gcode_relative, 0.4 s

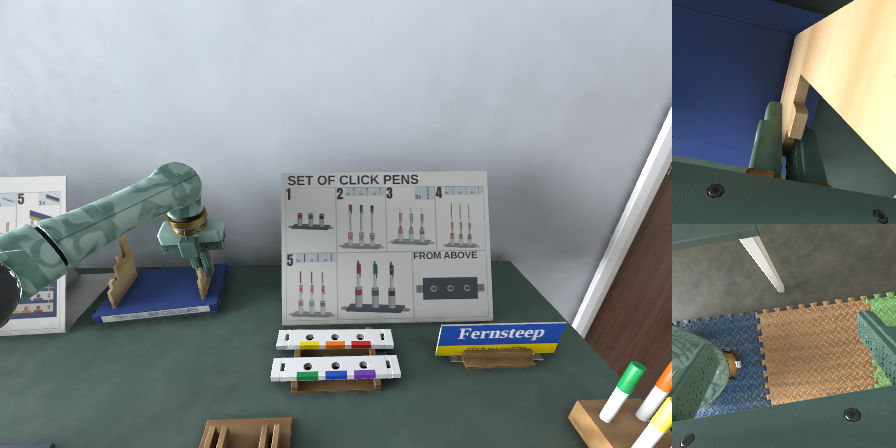R 421 -437 141, 35 24 -91, 57 -82 1, 110. L 581 557 65, 14 11 -98, 61 -79 0, 5. Base. Head 28 27. Camera 230 43 456, 78 43 -45, 48 -88 0

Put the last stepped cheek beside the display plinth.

T2 G91 G1 X-0.2 Y-0.3 Z-2.6 A0.2 B-0.1 C0.1 S0.4
